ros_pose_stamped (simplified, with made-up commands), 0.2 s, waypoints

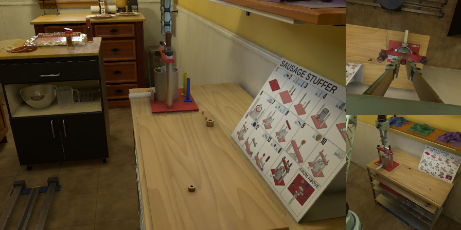R 833 318 1181, 0 0 -100, 0 100 0, 21. Base. Camera 656 -946 1378, 14 90 -41, 99 -16 -1
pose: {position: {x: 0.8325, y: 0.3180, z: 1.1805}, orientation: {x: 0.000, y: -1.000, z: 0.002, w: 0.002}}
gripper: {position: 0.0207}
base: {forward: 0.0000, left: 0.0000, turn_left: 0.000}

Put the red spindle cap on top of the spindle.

pose: {position: {x: 0.8325, y: 0.3180, z: 1.1765}, orientation: {x: -0.001, y: -1.000, z: 0.000, w: 0.001}}
gripper: {position: 0.0161}
base: {forward: 0.0000, left: -0.0001, turn_left: 0.000}
